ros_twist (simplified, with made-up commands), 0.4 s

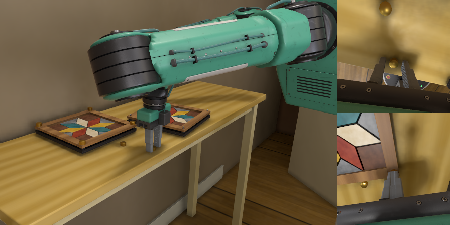R 658 22 915, 0 0 -100, 98 21 0, 0. L 415 325 874, 1 -1 -100, 16 -99 1, 33. Base. Camera -171 976 1280, 60 -73 -33, -76 -64 4

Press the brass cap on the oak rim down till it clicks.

right_twist: {linear: {x: -0.001, y: 0.000, z: -0.038}, angular: {x: 0.00, y: 0.00, z: 0.00}}
right_gripper: {position: 0.000}
left_twist: {linear: {x: -0.002, y: 0.000, z: 0.001}, angular: {x: 0.00, y: 0.00, z: 0.00}}
left_gripper: {position: 0.033}
cmd_vel: {linear: {x: 0.000, y: 0.000}, angular: {z: 0.000}}
